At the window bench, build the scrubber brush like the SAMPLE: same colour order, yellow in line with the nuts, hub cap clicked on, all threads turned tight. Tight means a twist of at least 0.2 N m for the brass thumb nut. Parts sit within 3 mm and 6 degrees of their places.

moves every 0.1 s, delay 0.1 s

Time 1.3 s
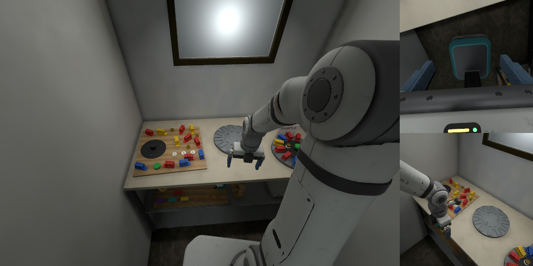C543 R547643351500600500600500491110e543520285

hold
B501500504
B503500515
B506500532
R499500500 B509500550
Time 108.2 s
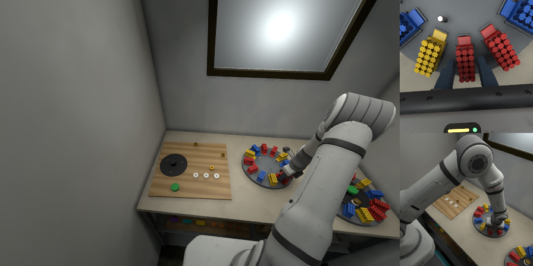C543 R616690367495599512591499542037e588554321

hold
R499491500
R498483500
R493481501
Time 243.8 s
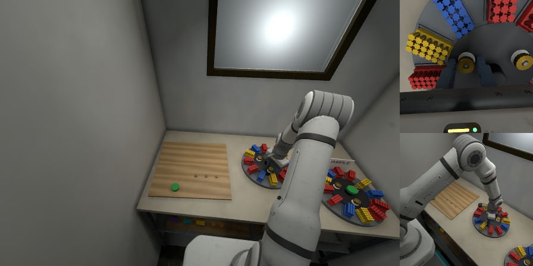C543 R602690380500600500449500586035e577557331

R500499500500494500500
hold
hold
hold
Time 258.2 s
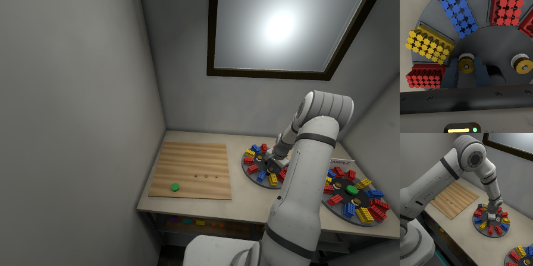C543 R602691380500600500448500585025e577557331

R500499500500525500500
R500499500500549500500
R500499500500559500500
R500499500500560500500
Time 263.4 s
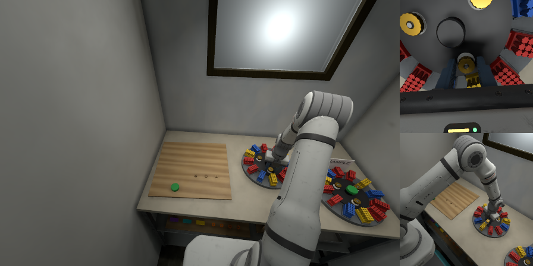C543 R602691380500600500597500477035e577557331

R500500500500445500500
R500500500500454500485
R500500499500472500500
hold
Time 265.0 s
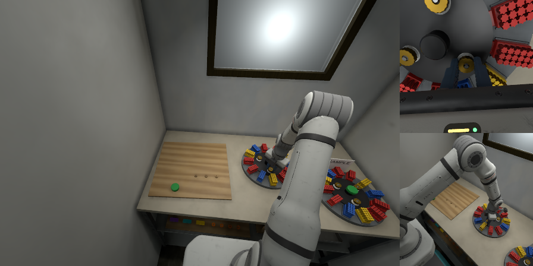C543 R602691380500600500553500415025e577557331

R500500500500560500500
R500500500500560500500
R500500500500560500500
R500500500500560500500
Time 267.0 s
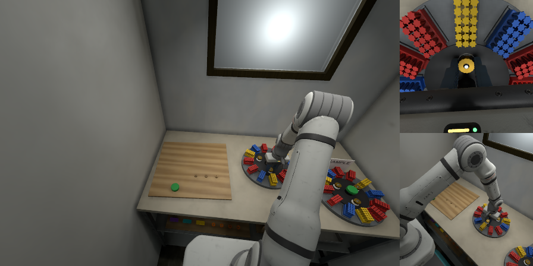C543 R602691380500600500400500500025e577557331

hold
hold
hold
hold
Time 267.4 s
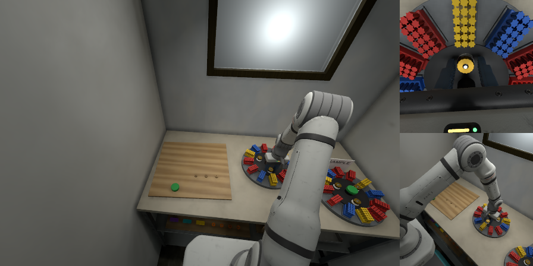C543 R602691380500600500400500501037e577557331

R501498500
R501491500
R499483499
R495481498
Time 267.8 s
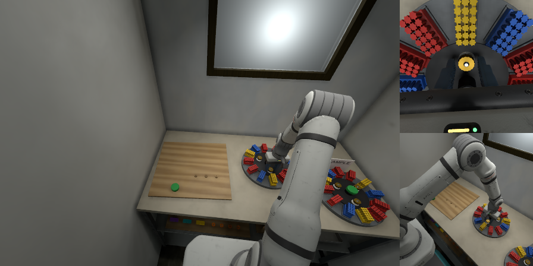C543 R602689380500600500400500501037e577557330

R488483498500498500518
R475488496500496500500
R461490493500493500500
R448493490500490500500
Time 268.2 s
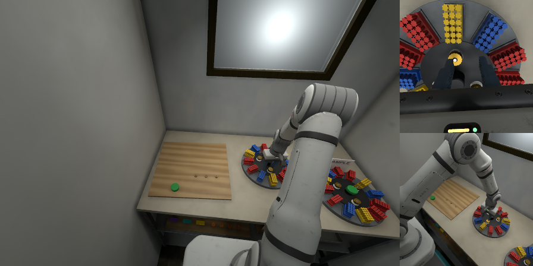C543 R594683378500600501400500497046e572551327

R440495489500488500500
R437496489499485500500
R436497489499483501500
R436498489500482501500
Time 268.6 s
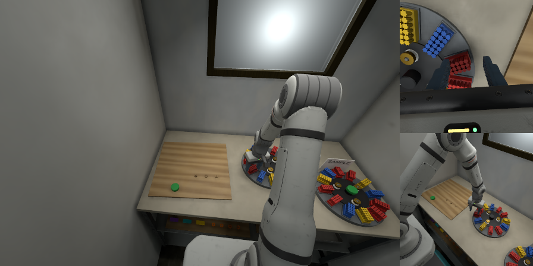C543 R569681374501600500403501477055e559544326

R436499489500482501500
R435499488500481500500
R436500489500480500500
R436501489500480501500
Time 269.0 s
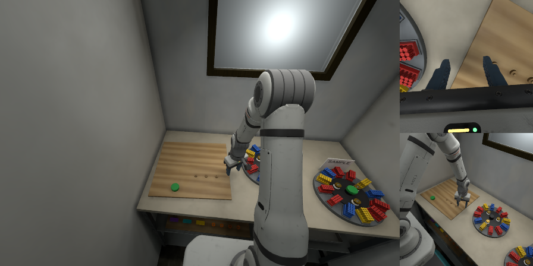C543 R541680369501600500413501452055e543541324

R436502489500480501500
R436502489500480501500
R435502489499481501500
R436503489499482501500
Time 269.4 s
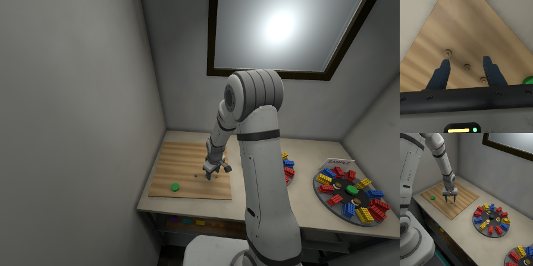C543 R514681364500600500430500428055e527540322

R436505489500482501500
R436506490500484501500
R437506490500486500500
R443508491500488500500
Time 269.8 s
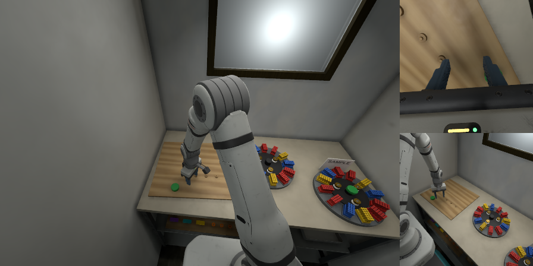C543 R487683359500600500450500413055e510543319

R451509492500491501500
R465511494500494501500
R479510497
R490507499500499501500
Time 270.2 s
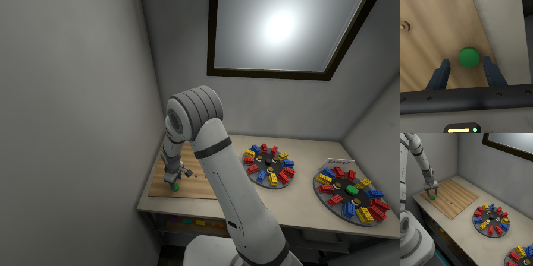C543 R468687356500600500461500408055e498548318

hold
hold
hold
R499508500
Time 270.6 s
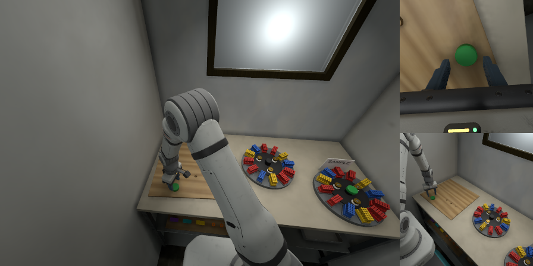C543 R467688356500600500462500408055e496550318

R498516501
R499519501
R500517500
R500512499
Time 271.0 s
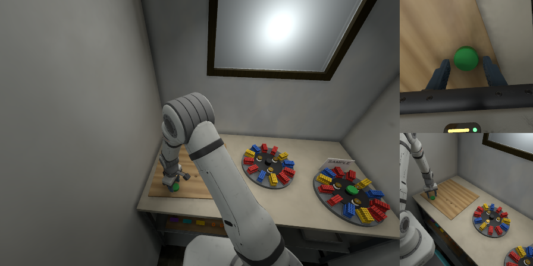C543 R467694356500600500462500408055e494554320

R500508500
R500504500
R500502500500500500481
hold
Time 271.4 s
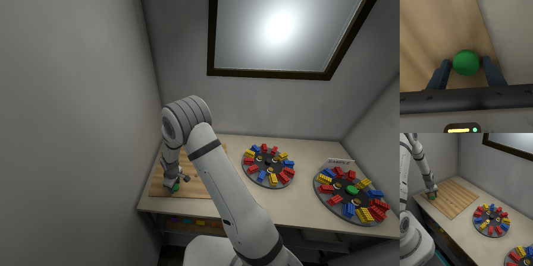C543 R466698356500600500462500408055e492556322

R500501500
hold
hold
hold
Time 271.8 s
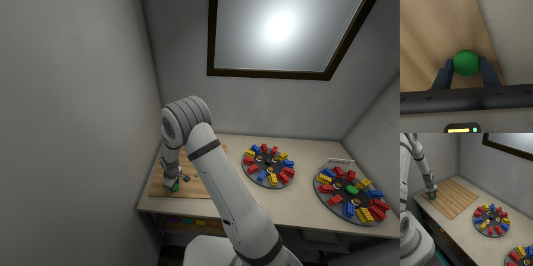C543 R466698356500600500462500408043e492557322

hold
R501493500500500500490
R502485500
R510479502
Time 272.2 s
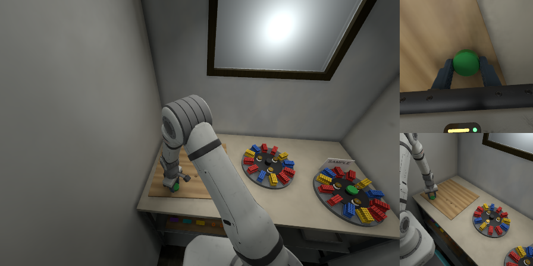C543 R467696356500600500462500408043e493556322

R522479506
R537481511500501500500
R549484513500502499500
R557486515500503499500
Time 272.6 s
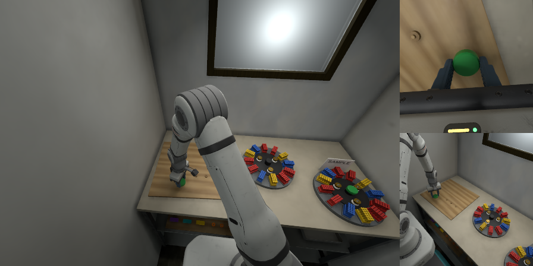C543 R478688359499600500461500408043e501549320

R560488516
R562490516500503500500
R562492517500503500500
R562493517500503499500
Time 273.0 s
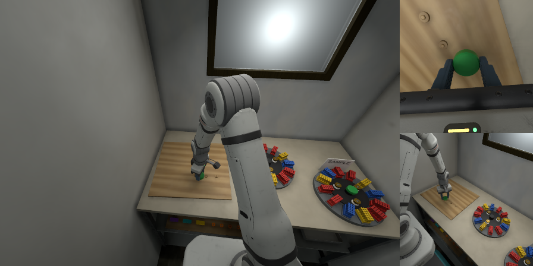C543 R504683366499600500457500410043e517544323

R562494517500503499500
R562495517500504499500
R562495517500504499500
R562496516500504499500
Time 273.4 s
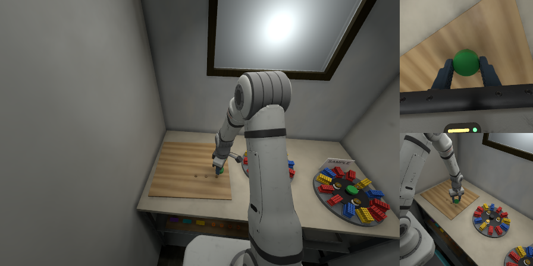C543 R530680374499600500452500412043e533542325

R562497517500503500500
R562498517500503500500
R562498517500503499500
R562499517500504499500
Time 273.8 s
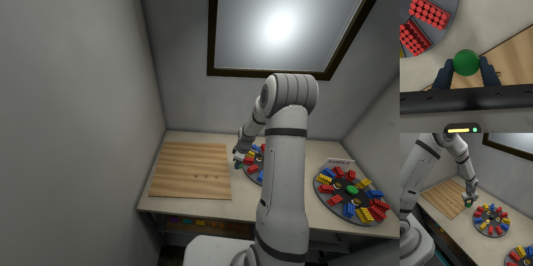C543 R557679381499600500448499415043e548544328

R562500517
R562501517501503499500
R561502517501503499500
R555503515
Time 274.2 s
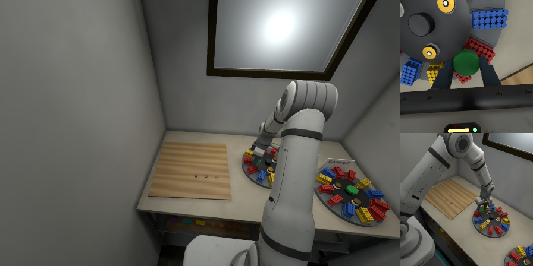C543 R583679388500600500444500417043e563549330

R547505513500502500500
R534507509
R521507506
R509504503
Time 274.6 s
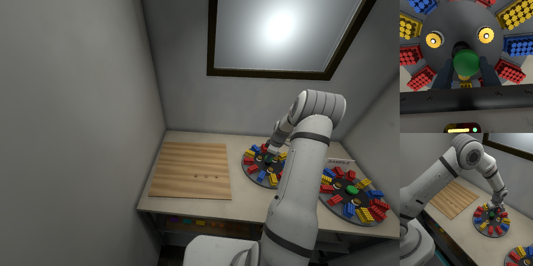C543 R601682393499600500442500418043e574557332

hold
R500500499
hold
hold
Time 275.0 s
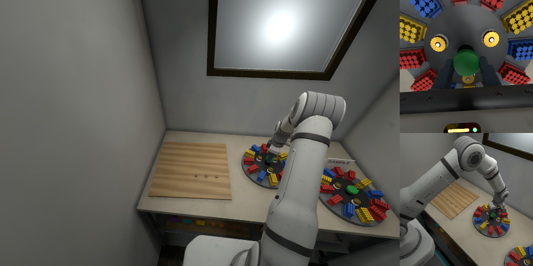C543 R603682393500600500442500418043e575559333

R500502500
R500504500
R500505500
R500504500
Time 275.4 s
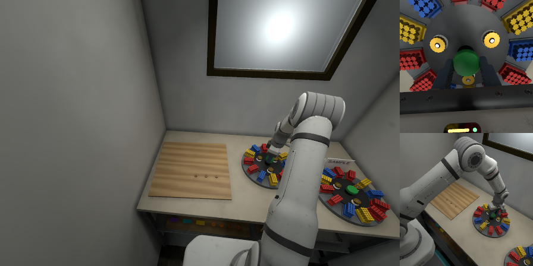C543 R603684393500600500442500418043e575559333

R500504500
R500505500
R500505500
R500505499
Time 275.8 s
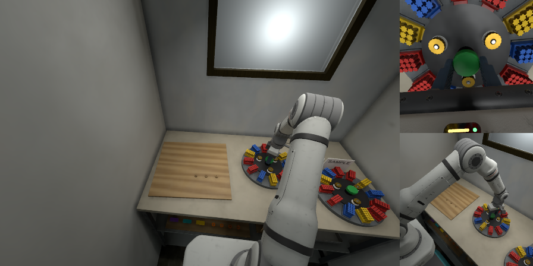C543 R603686393500600500442500418043e576560334

R500504499
R500504499
R500503499
hold
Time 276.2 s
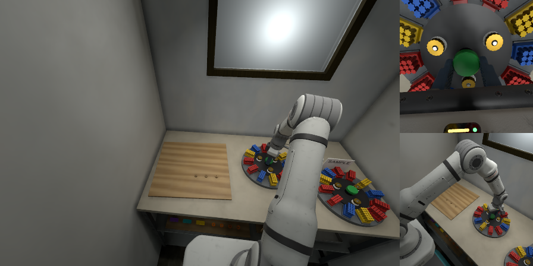C543 R603687393500600500442500418043e576561335

hold
R500503499
R500505499
R500507499
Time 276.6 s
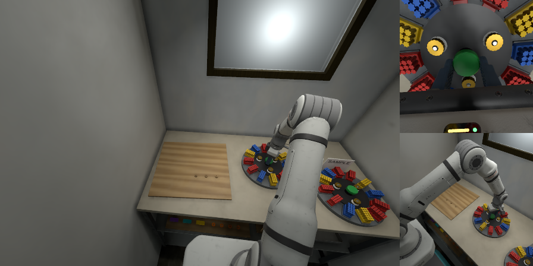C543 R603687393500600500442500418043e576562335

R500509499
R500510498
R500512498
R500513498
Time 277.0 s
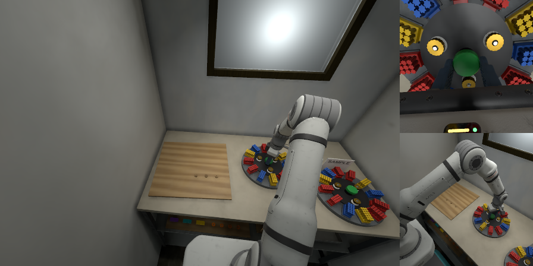C543 R603688394500600501442501418043e576562336

R500514498
hold
hold
R500506498
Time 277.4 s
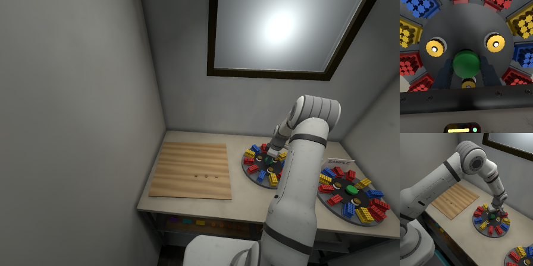C543 R603689394500600501443500418043e576563336

R500503499
R500502499
hold
hold
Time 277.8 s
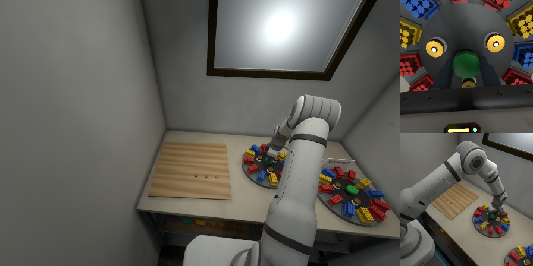C543 R603689393500600501442500418043e576562336

R500500499
R500499499
R500498499
hold
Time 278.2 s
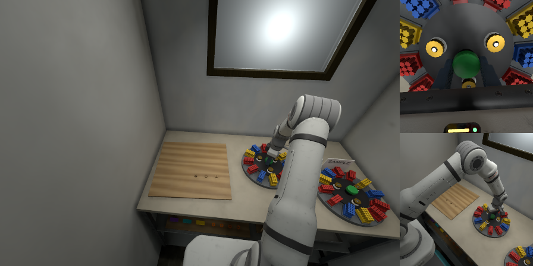C543 R603689393500600500442500418043e576562335

hold
R500499499500500500500
hold
hold
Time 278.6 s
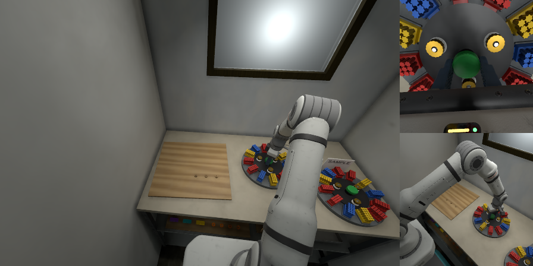C543 R603689393500600501442500418043e576562335

hold
hold
hold
hold
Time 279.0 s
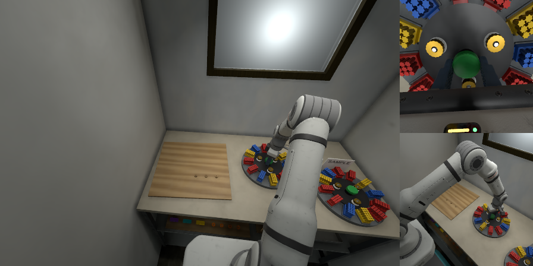C543 R603689393500600501442500418043e576562335

hold
R500499500500500500510
hold
hold
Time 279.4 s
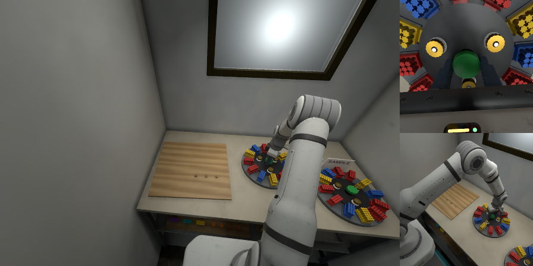C543 R603689393500600501442500418049e576562335

R500500500
R500498500
R500489499
R499477499499500500540
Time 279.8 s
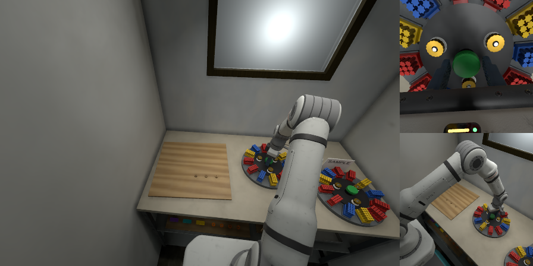C543 R603688393500600501442500418053e576562335

R498463500499500500540
R495452504500500499540
R487445509499500498540
R479443515498500497540
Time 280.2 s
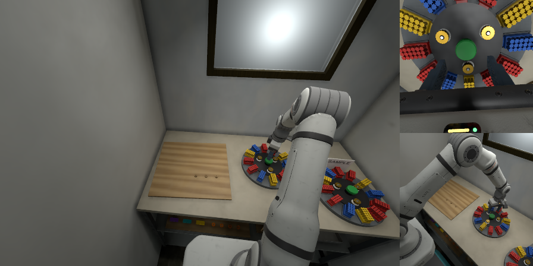C543 R601671394501600500442500418072e573554330

R472448521496500495533
R467456524495500494500
R466469524495500494500
R469482522496500495500
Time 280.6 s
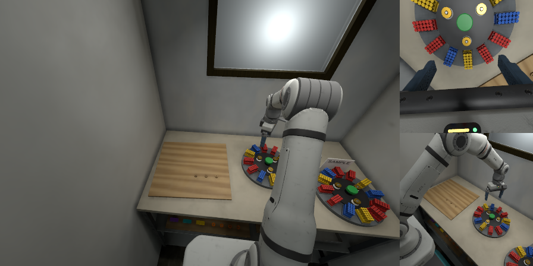C543 R589650403508600494442500418108e563547328

R479496516
R488504509499500499500
R495505503
hold
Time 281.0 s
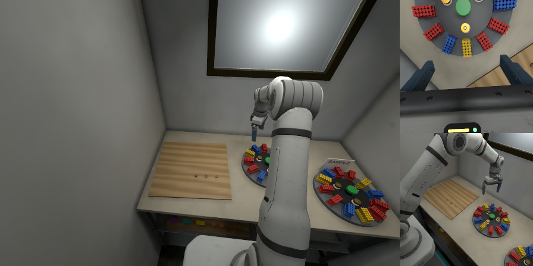C543 R581649409512599491442500418110e556550332

hold
R500500500
hold
hold
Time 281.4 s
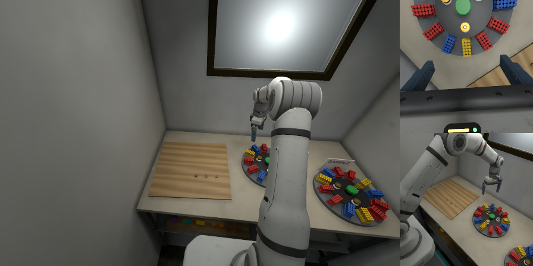C543 R581649409512599491442500418110e556550332

hold
hold
hold
hold
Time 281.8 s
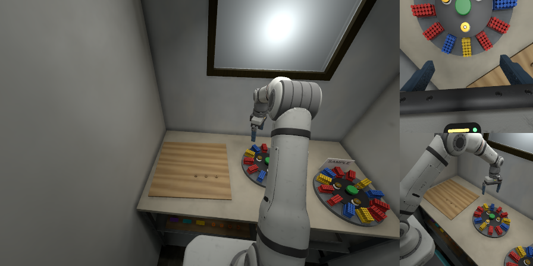C543 R581649409512599491442500418110e556550332

hold
hold
hold
hold
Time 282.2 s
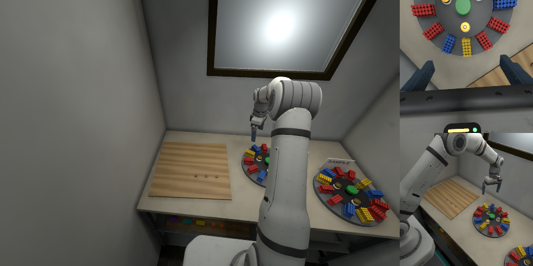C543 R581649409512599491442500418110e556550332

hold
hold
hold
hold
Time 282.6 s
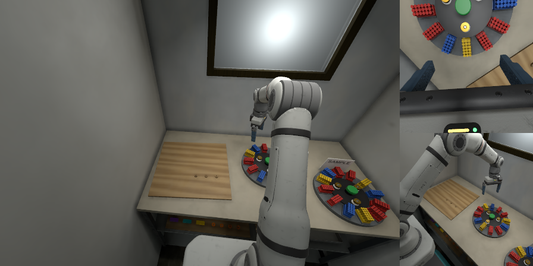C543 R581649409512599491442500418110e556550332

done
